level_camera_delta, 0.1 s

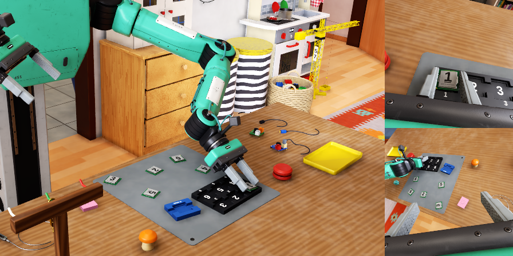R -324 453 1174, 75 65 -12, -28 15 -95, 110. L 182 728 1239, 62 53 -57, -67 0 -74, 36. Camera 1495, 2 42 91, 100 -5 0

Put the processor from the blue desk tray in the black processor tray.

R500500500500500500500 L501503501500500500495
